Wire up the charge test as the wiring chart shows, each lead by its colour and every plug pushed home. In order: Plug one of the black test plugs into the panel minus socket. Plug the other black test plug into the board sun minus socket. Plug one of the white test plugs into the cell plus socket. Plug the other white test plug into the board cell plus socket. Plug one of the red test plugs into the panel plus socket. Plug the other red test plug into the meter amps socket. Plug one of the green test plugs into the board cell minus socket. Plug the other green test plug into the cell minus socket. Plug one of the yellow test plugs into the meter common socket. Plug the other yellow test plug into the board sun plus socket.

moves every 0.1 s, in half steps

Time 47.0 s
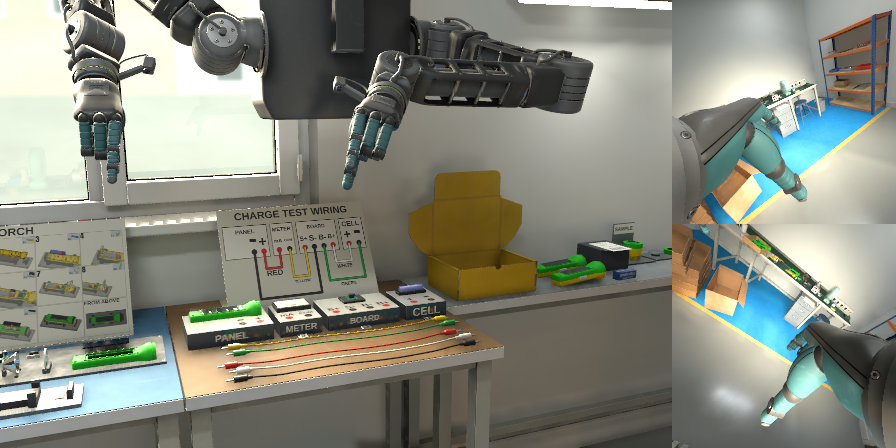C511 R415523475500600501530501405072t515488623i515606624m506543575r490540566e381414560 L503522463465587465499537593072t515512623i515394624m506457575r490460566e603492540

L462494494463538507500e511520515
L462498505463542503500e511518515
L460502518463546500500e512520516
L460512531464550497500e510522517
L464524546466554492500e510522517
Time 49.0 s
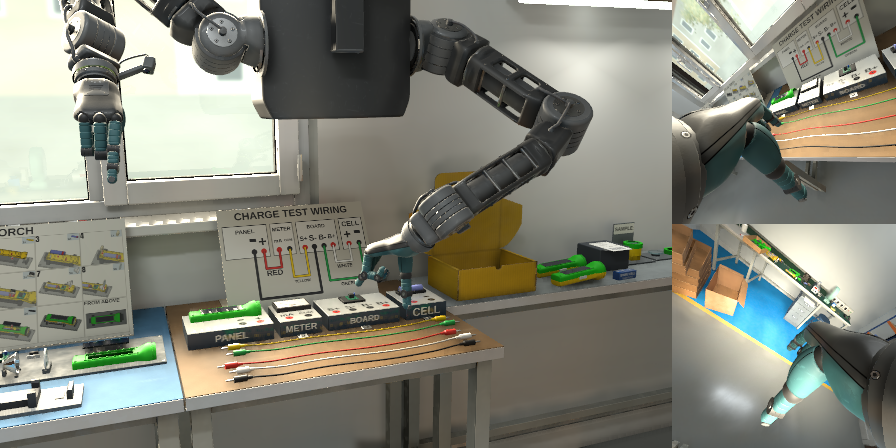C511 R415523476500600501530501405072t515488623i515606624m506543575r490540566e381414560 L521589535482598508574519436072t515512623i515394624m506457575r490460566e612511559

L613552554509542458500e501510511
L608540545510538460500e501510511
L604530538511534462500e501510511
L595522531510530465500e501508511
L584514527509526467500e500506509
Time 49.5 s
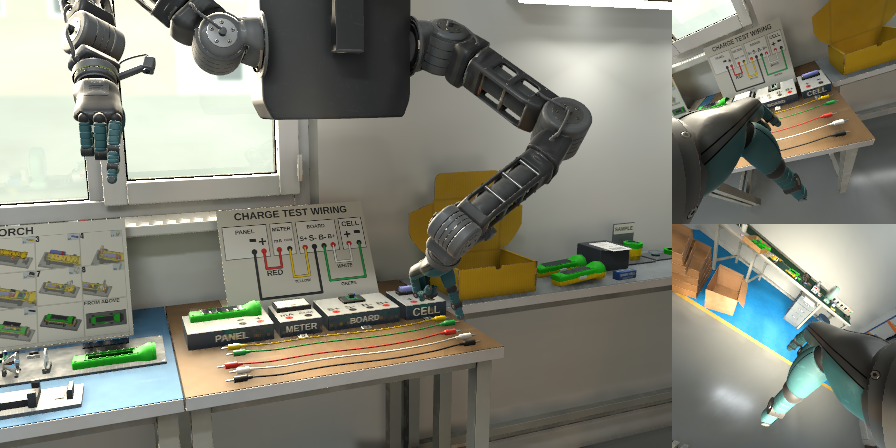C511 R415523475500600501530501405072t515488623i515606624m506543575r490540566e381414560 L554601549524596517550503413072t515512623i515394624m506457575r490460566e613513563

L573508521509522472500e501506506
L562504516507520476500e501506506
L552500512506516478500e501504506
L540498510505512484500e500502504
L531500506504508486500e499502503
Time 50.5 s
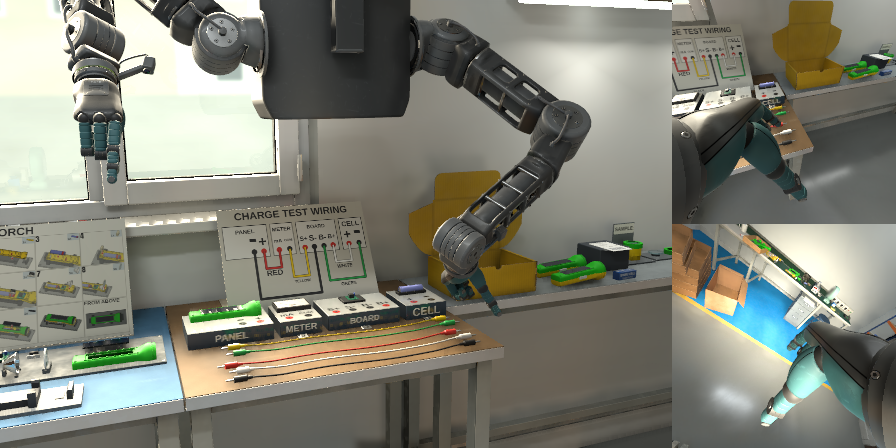C511 R415523475500600501530501405072t515488623i515606624m506543575r490540566e381414560 L573601554550585517532500405072t515512623i515394624m506457575r490460566e614515565

hold
hold
R501500497499498498500
R503502494496498497500
R506504490494496497500
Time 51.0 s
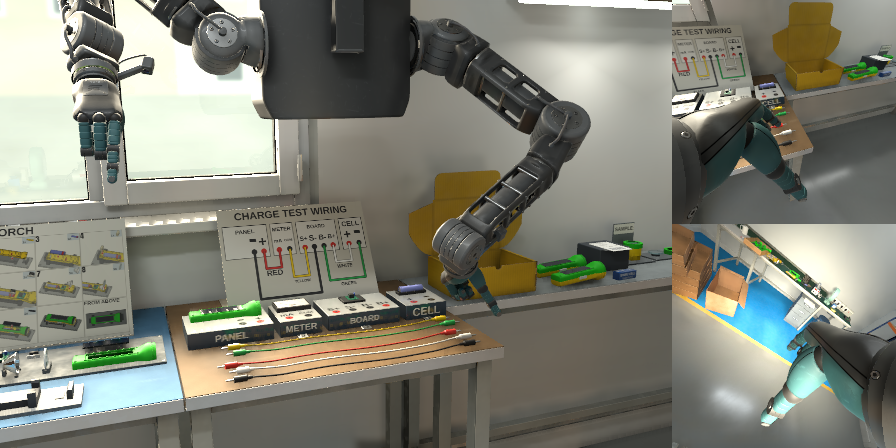C511 R415523475500600500531500405072t515488623i515606624m506543575r490540566e381415560 L573601554550585518532501405072t515512623i515394624m506457575r490460566e613515565

R509506488493492495500
R512506484491490491500
R514508481488488491500e479528491
R519510480485484490500e475536491
R525512479483480486500e472542491
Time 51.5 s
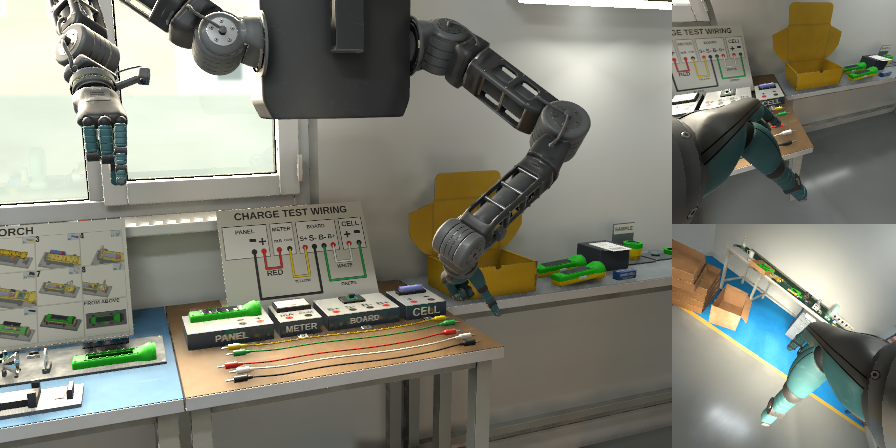C511 R419525470508599490540488409072t515488623i515606624m506543575r490540566e376422558 L573601554550585517532500405072t515512623i515394624m506457575r490460566e613515565

R533516481482478485500e470550487
R537518484484476484500e469556485
R544522489483472482500e470562483
R554526495482466480500e469572478
R563532506484462479500e472576474
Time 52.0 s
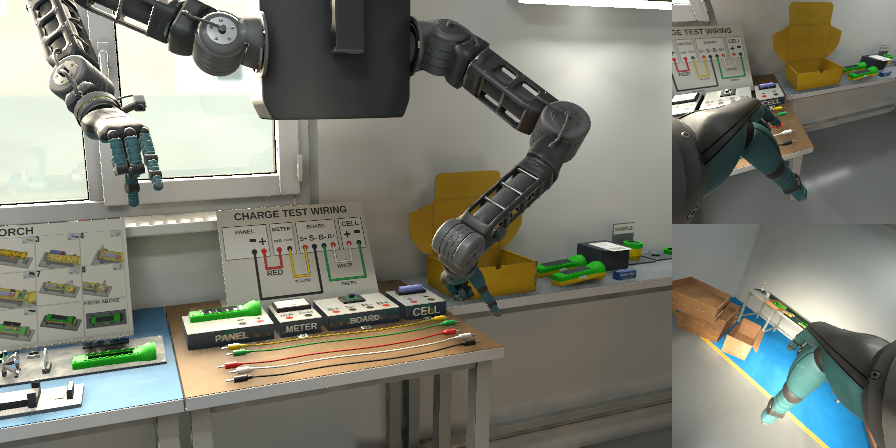C511 R431530467527594480557468424072t515488623i515606624m506543575r490540566e368437554 L573601554550585517532501405072t515512623i515394624m506457575r490460566e613515565

R565532514485460481500e476576474
R572538526487456480500e482582469
R579542538487452480500e488584466
R581546551489448481500e495586459
R583552563490444483500e501584456
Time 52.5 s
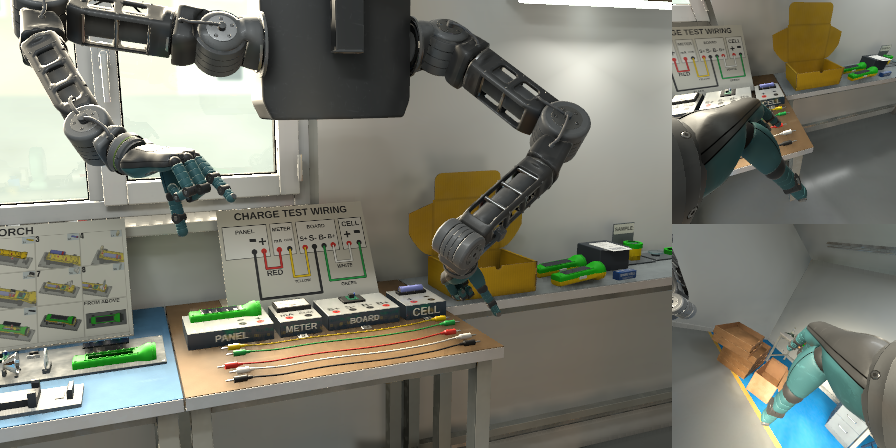C511 R451540475551585486574449457072t515488623i515606624m506543575r490540566e364458545 L573601554550585518532501405072t515512623i515394624m506457575r490460566e613515565

R582556578494438485500e509588454
R577562592496434489500e514590455
R569564599498432492500e520588457
R559568605497430495500e530582451
R548572606497428499500
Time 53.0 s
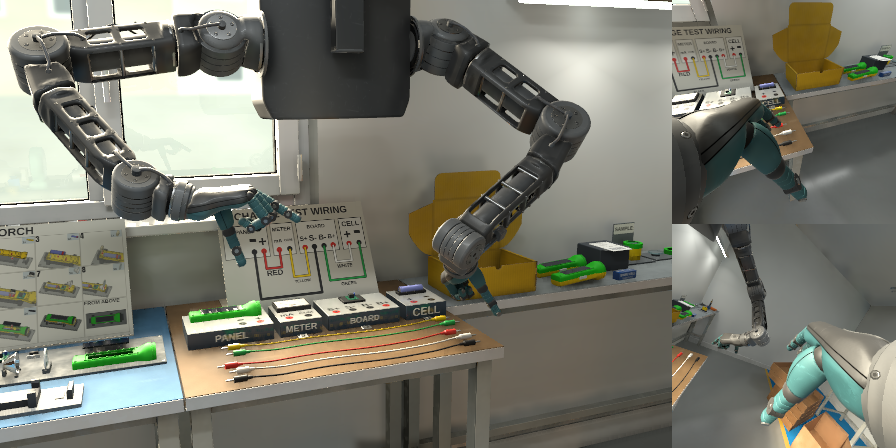C511 R470554498560579513580440500072t515488623i515606624m506543575r490540566e369481533 L573601554550585517532500405072t515512623i515394624m506457575r490460566e613515565

R534574607497426504500
R521576603496424509500 L500500500
R509576594494424515500
R497576580494426517500
R486574565491428521500
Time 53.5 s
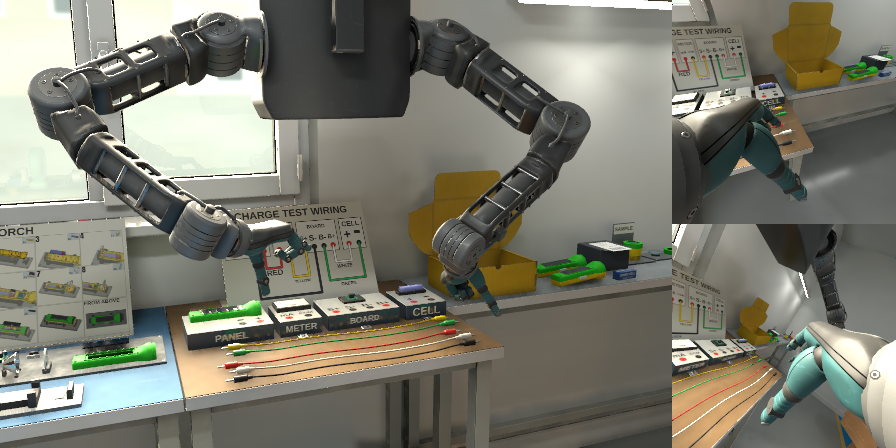C511 R474576528530584546562446558072t515488623i515606624m506543575r490540566e382499521 L573601554550585517532501405072t515512623i515394624m506457575r490460566e613515565

R479570548488432523500
R474566531484434525500
R471560514483438528500
R472552499481442527500
R474546487478446526500
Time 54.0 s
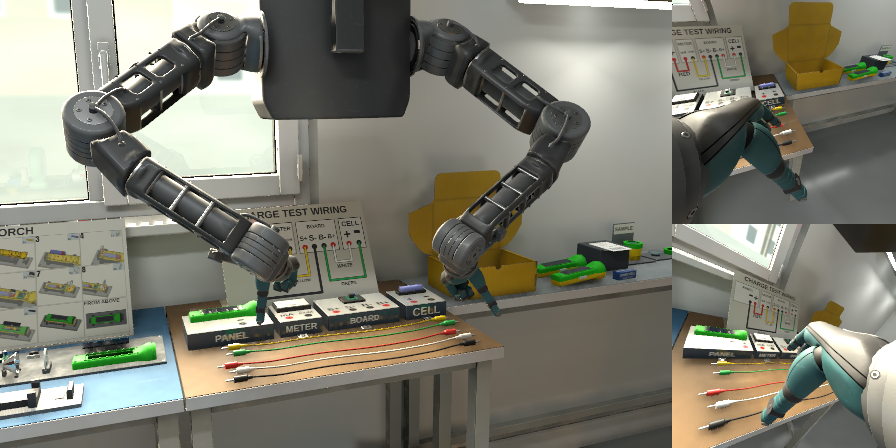C511 R465593535485591539527466590072t515488623i515606624m506543575r490540566e399509511 L573601554550585517532500405072t515512623i515394624m506457575r490460566e613515565

R478538478476450527500e560522476
R483530470475456525500e554520481
R489522467478462522500e550514483
R491516464478466519500e546510484
R495512466479472516500e541508486
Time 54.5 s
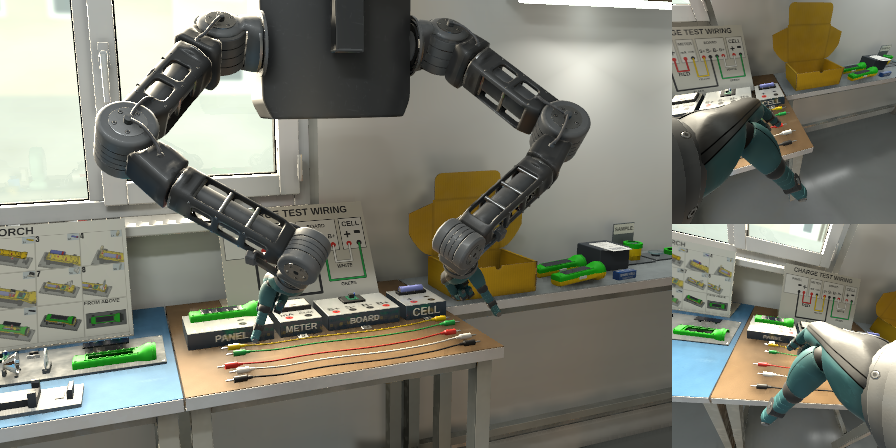C511 R460601526456590508494488599072t515488623i515606624m506543575r490540566e413513505 L573601554550585517532500405072t515512623i515394624m506457575r490460566e613515565

R500508470481476515500e533506489
R500504475484482512500
R502504478489486509500
R499502487494492506500
R502500495497496502500
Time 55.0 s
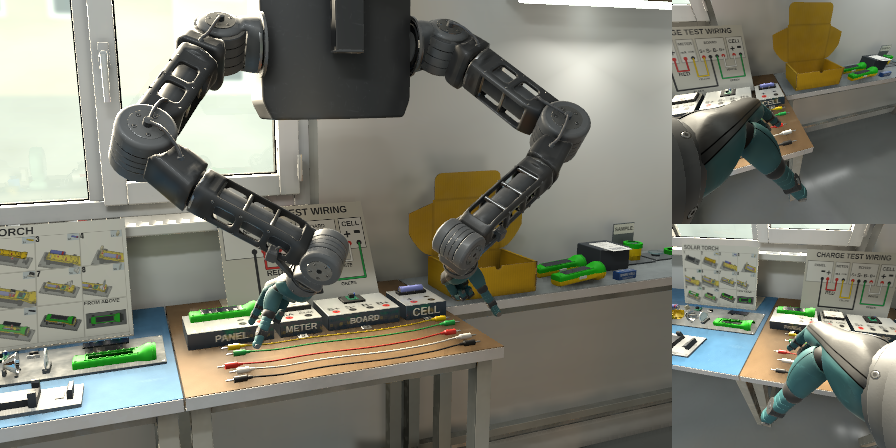C511 R460602519448585490479499598072t515488623i515606624m506543575r490540566e420514503 L573601554550585518532500405072t515512623i515394624m506457575r490460566e613515565

hold
R500500500
hold
hold
R496520509t500510502i500490502 L497520511t500490502i500510502
R491544521t500512502i500489502 L493544524t500488502i500511502
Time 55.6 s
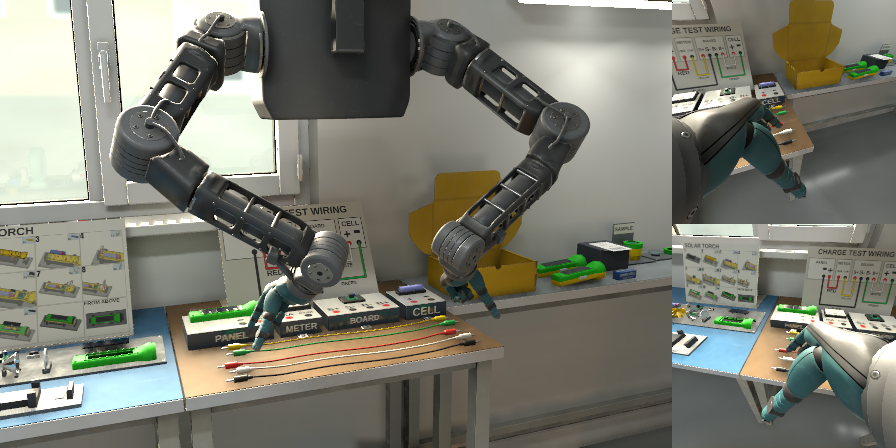C511 R460603519448585489479500598067t515490624i515602625m506543575r490540566e420514503 L573603554550585517532500405068t515510624i515398625m506457575r490460566e613516565

R487566535t500513501i500487500 L490566540t500487500i500513500
R485574538t500508498i500496500 L489574545497500499500t500497500i500504500
R486572536t500502499i500496498 L488570541t500497499i500503499
R489560529t500501499 L490560535t500497500i500503500m500500499
R491544521t500503500i500497500m500500499 L493544524t500490500i500510500m500500498r500500498
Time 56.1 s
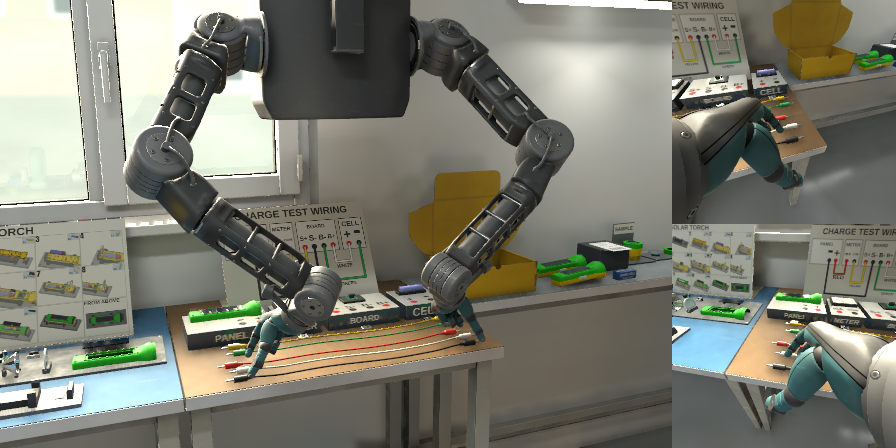C511 R456622528448585489479500598048t515504624i515589624m506543575r490540566e424523509 L570621565551584517532500405048t515496624i515411625m506457574r490460566e607524568

R494530515t499502499i499500499 L497528515t500499500i499500500m499500500r500501500
R498518508t499500499i500500499 L498516508i500497500m500500501r500500501
R498510505 L498510505m500500501r500500501
L497506504
R500502500
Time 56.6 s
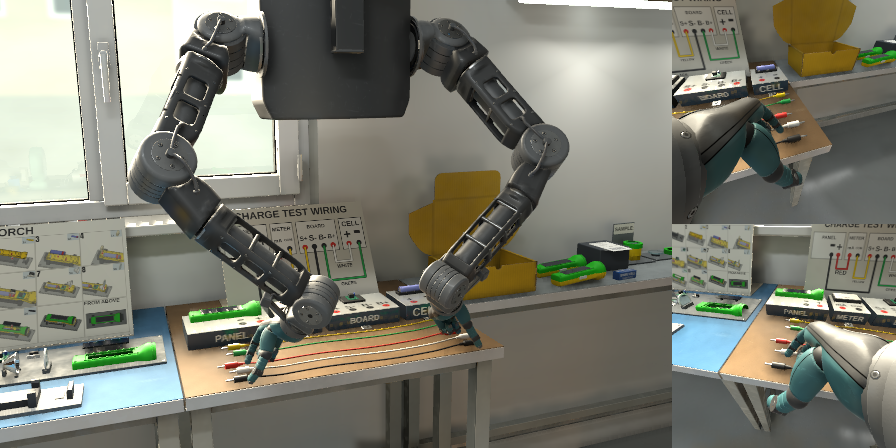C511 R455625530448585489479500598046t515505623i515589623m506543574r490540566e425525511 L570625567550585517532499405048t515496624i515410625m506457575r490460566e605526569

L500502500
hold
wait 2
R497506504496496500500 L508506507497498499500t500501500i500499500
R495512507493494499500 L515514515495498498500
R496516509495494498500 L520518519495498498500
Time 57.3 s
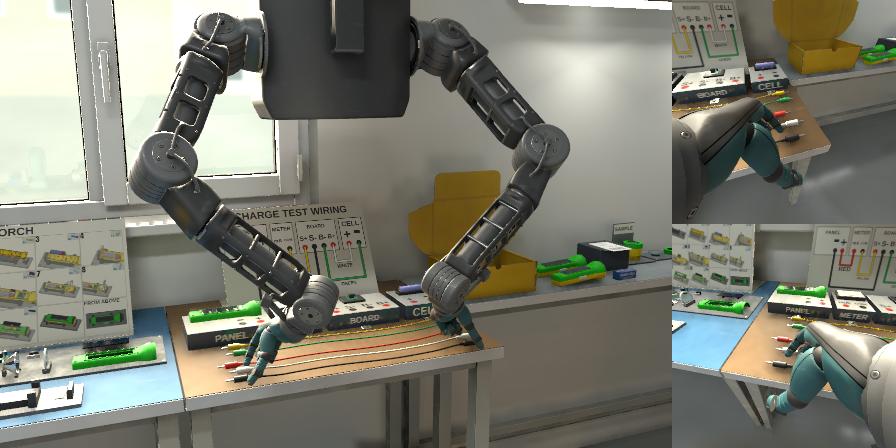C511 R455627530449585485476502597046t515505623i515589623m506543574r490540566e425525511 L571626568551585515533497406049t515497624i515410625m506457574r490460566e606526570

R497514504497496499500 L516520516496498500500
R497512499497498499500 L509520509497498499500
R500510500 L505518504
hold
R500502500 L500504500
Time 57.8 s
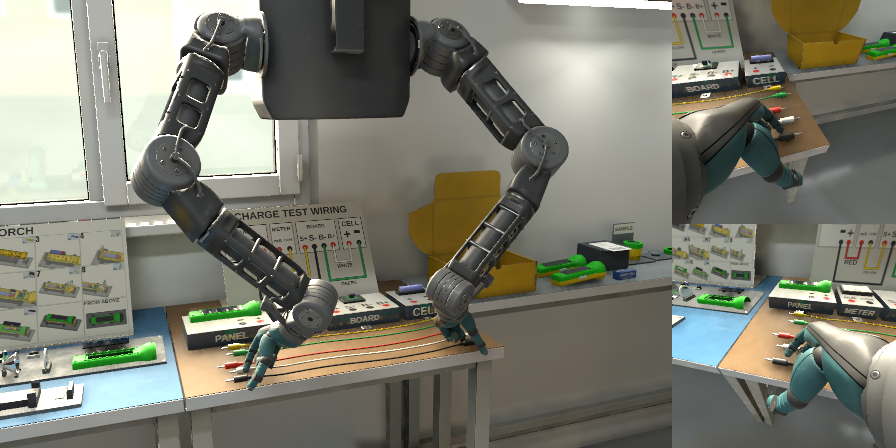C511 R454629531450585483475504597046t515505623i515589623m506543574r490540566e426526512 L573631571551585514534495406049t515497624i515410625m506457575r490460566e606527572

hold
hold
hold
R499502498 L501502502
R497504499 L503504501
R497506499 L503506501
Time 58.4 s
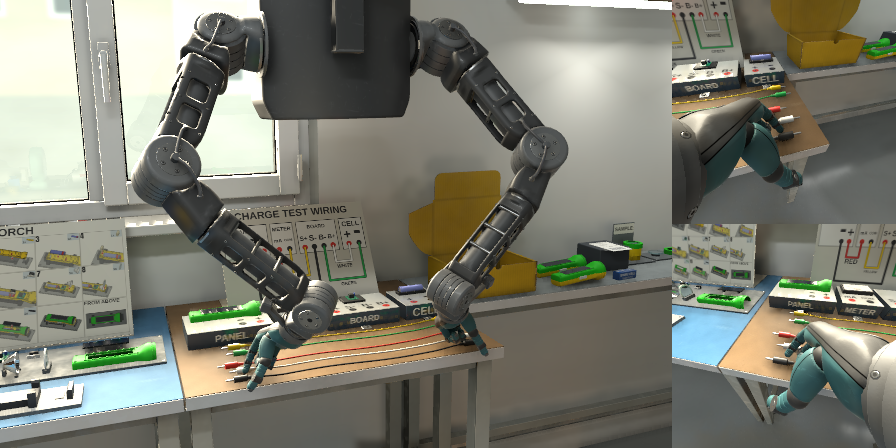C511 R454630530450585483475504597046t514505623i515589623m506543574r490540566e426527512 L574631571551585514534495406049t515497624i515409625m506457574r490460566e606527572

R497506499 L503506501
R497506499
R496504500 Li499501500
R496504500
R497506499 L503504501
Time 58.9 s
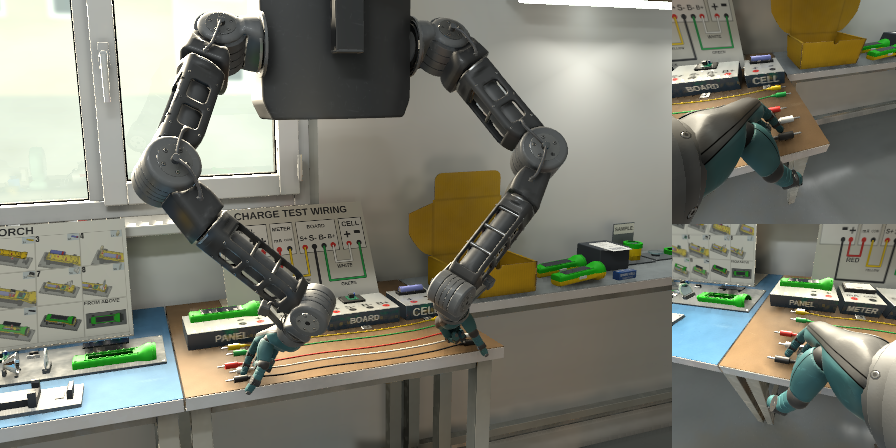C511 R453631530450585483475504597047t515505623i515589623m506543574r490540566e426527513 L574631571551585515534496406049t515497624i516409625m506457574r490460566e605528572

hold
hold
L503504501
Li499501501
hold
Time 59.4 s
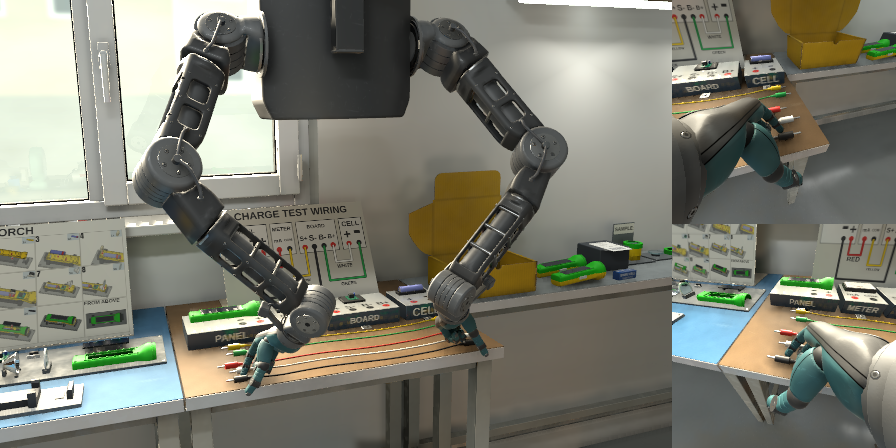C511 R453632530450585483475504597047t514505623i515589623m506543574r490540566e426527513 L574631571551585515534497406049t515497624i515409625m506457574r490460566e605528572

hold
R497502499
R496504500
R496506500
R497506499 L503504501i499501499
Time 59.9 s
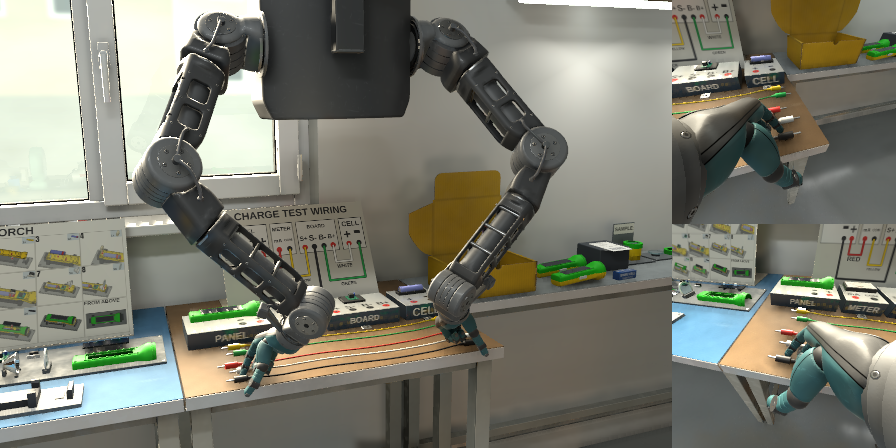C511 R453632530450585483475504597046t514505623i516589623m506543574r490540566e426527513 L574631571551585516534497406049t515497624i515409626m506457574r490460566e606528572

hold
Ri499500501
hold
hold
R497506502497498499500 L501504502i499502500
R497504506496494500500t501500501 L501504506t500498498i500503498
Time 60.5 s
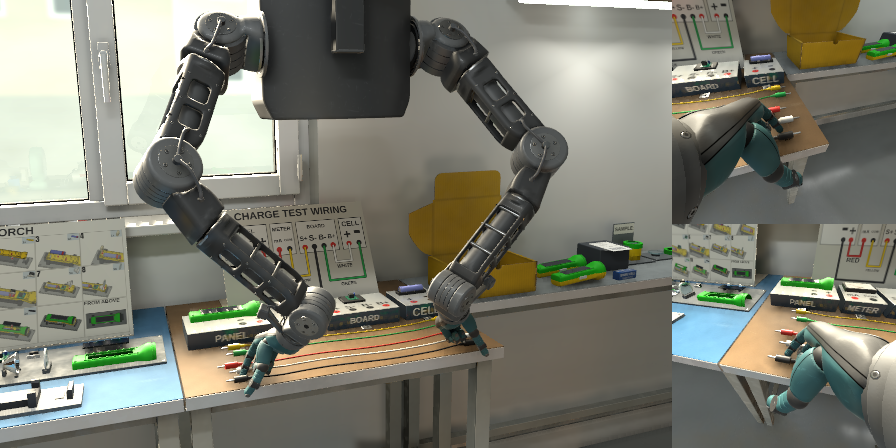C511 R453632530450585484475503597047t514505623i516589624m506543574r490540566e426527513 L574631571551585515534496406049t515497624i515409625m506457574r490460566e606528572

R499502510496490500500 L502504508496502497500t500496499i500505500m500500499
R501502502i498501501 L504502503t500491500i501509500m500500497r500500498
R502504492497496499500 L507502492t500488500i501513500r500500497
R505504484i499503501 L509502483497500499500t500491500m500500497r500500497
R505504484i499501500 L506502483i500506500m500500497r500500497
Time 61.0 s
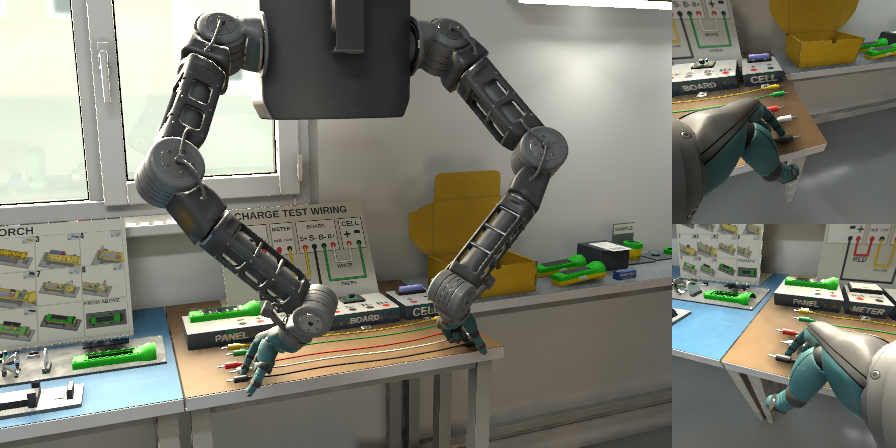C511 R453632529450585480470504595048t515504624i515592625m506543574r490540566e427527512 L575632570552585514534495406031t515485623i516421624m506456571r490460563e606527572

R502502492i499498500 L502500495t500511499i499490499m500500503r500500503
R499500503t500501497i500492495 L499498503t500510497i499493493
R496500509t500508491i501484483 L497498511t500501491i500503484r500500503
R496502514t500511484i501487484 L496498514t501492485i501509486
R494502515t501510486i502491490 L495500516t501490487i501509492
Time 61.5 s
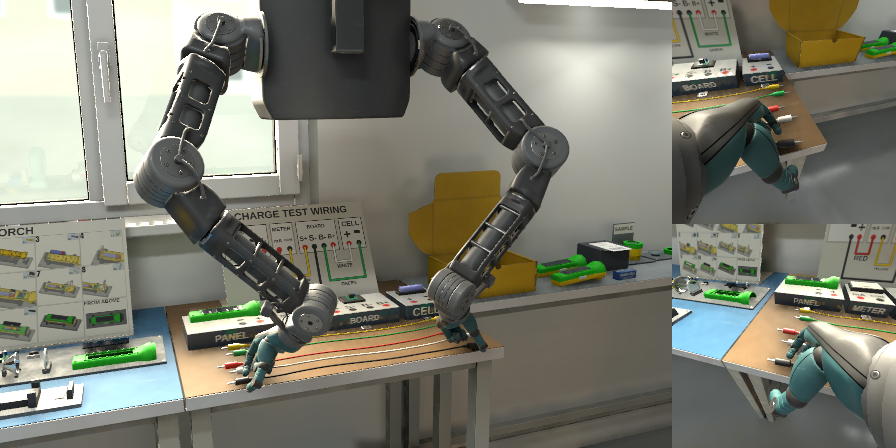C511 R453632530451585480470505595032t516513615i516578610m506543574r490540566e427527513 L574631571552585513534494406032t516487614i516423610m506457574r490460566e606527573

R496500514t501509492i501492498 L496502514t501490492i501507498
R493504508503500501500t501508497i501495500 L500506512503500501500
R491510505505500502500t500505499i500496500 L504510507504500503500t500496498i500502499m500500499
R491516500505500502500t500502500 L506514503505500502500t500499500i500501500m500500501
R494518501504500503500i500499500 L506516503505500502500m500500501
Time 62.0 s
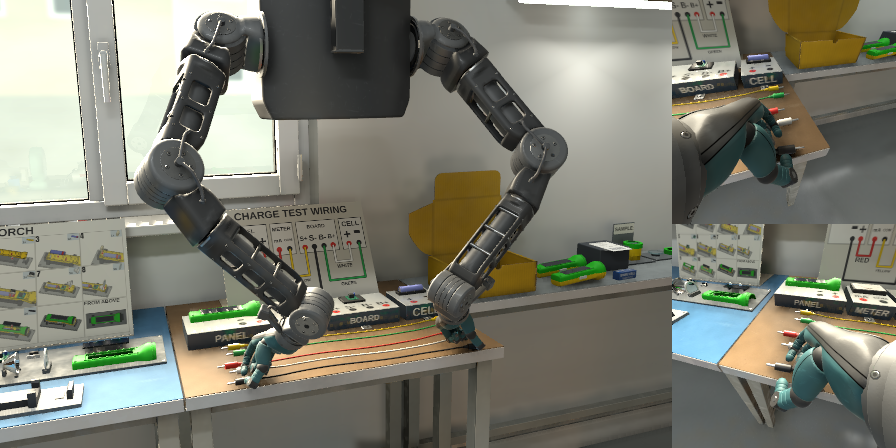C511 R451633532450585481470503595018t517523606i517570608m506543574r490540566e427528514 L575633574551585515534496406019t517477606i517430607m506456574r490460566e606528573

R496518500503500501500t500501500 L502516503t500501500
R497516502i500498499r500500499 L501514502t500496499i501505499m500500498r500500499
R498512501i500501500r500499500 L500512500t500499500i500501500m500500499r500499500
R500510500500500500500i500501501 L500510500i500499500r500500501
Rm500500501r500500501 Lm500500501r500500501
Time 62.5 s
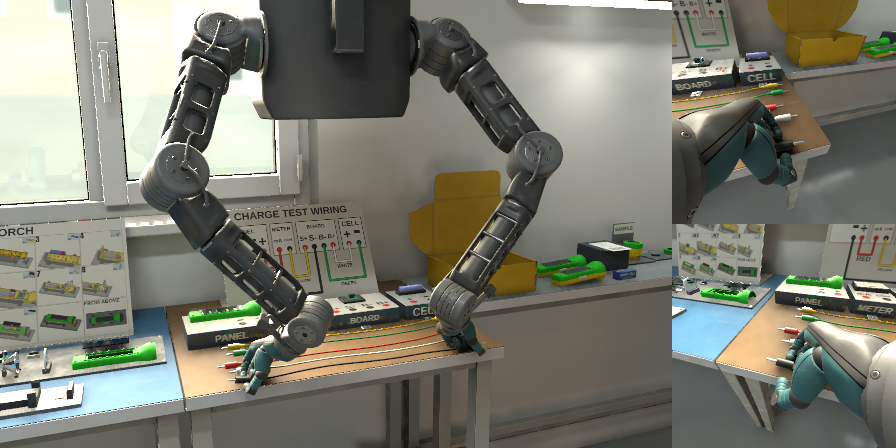C511 R450637532450585483470501595016t517524606i517569606m506543574r490540566e429530515 L575636574550585517534499406016t517475606i518433607m506457573r490460566e603530573

R499508498 Li499497501
Rt501505500i500497501 Lt501495500i500503501
hold
Ri500496501 Li500504501
Rt500502500 Lt500501499i500504501
